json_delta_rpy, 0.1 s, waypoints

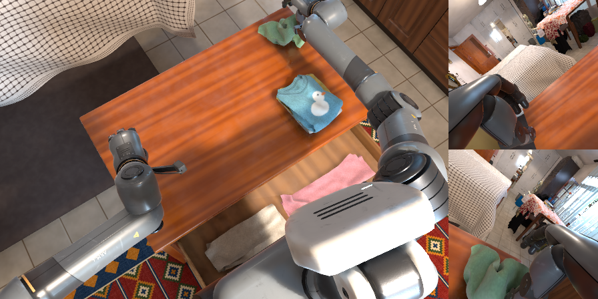R 708 -518 858, 25 -6 -97, 95 -19 25, 80, tips 16 -1 124, 28 95 125, 6 95 125, -17 95 121. L 494 134 1006, 22 -2 -98, -97 8 -22, 33, tips 17 -22 123, 26 -71 124, 6 -72 124, -15 -72 121. Base. Camera 110 117 1834, 31 -18 -93, -53 -85 -1

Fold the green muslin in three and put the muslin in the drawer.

{"right": {"position": {"x": 0.1, "y": -0.2, "z": -8.9}, "rotation": {"roll": 0.0, "pitch": -0.2, "yaw": -0.1}, "thumb": {"thumb_x": 0.1, "thumb_y": 0.6, "thumb_z": 0.0}, "index": {"index_x": -0.2, "index_y": -0.6, "index_z": 0.0}, "middle": {"middle_x": 0.0, "middle_y": -0.3, "middle_z": 0.0}, "ring": {"ring_x": 0.2, "ring_y": -0.5, "ring_z": 0.0}}, "left": {"position": {"x": 0.1, "y": 1.2, "z": 0.2}, "rotation": {"roll": 0.1, "pitch": 0.1, "yaw": 0.2}, "grip": 0.33, "thumb": {"thumb_x": 0.2, "thumb_y": -0.9, "thumb_z": 0.1}, "index": {"index_x": -0.2, "index_y": 0.3, "index_z": 0.0}, "middle": {"middle_x": 0.0, "middle_y": -0.1, "middle_z": 0.0}, "ring": {"ring_x": 0.1, "ring_y": -0.1, "ring_z": 0.0}}}
